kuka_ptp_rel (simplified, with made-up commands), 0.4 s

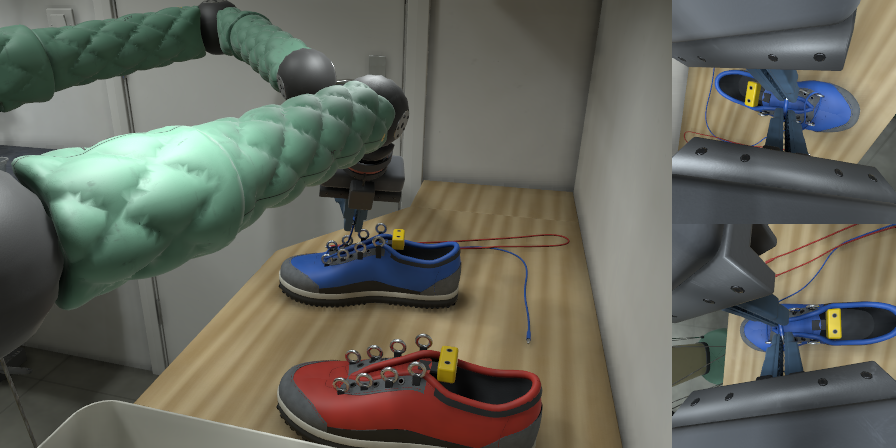R joints 91 17 -91 90 109 -67 -30, 760 191 135, -17 44 -88, 98 17 -10, 4. L joints 102 57 -103 118 -99 65 -27, 752 226 141, 35 -20 -92, -94 -3 -35, 4. Torso joints 553. Base. Camera 863 -610 467, -15 91 -38, 99 15 -1

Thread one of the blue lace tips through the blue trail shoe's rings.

R: PTP_REL {A1 0.02, A2 0.07, A3 -0.01, A4 0.13, A5 -0.16, A6 0.10, A7 0.07}
R: GRIP(14.4)
L: GRIP(0.2)
